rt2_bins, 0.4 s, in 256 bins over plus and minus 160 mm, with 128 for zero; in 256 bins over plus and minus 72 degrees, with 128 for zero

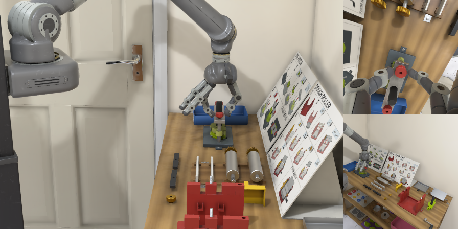R 665 -12 929, 0 0 -100, -97 24 0, 32, tips 0 -29 176, 30 125 157, 0 27 178, -30 124 157. Base. Camera -260 -1647 1551, 39 86 -32, 91 -41 0

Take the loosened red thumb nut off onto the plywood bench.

0 128 127 128 128 128 130 221 128 132 128 128 128 128 128 123 128 128 128 128 128 128 128
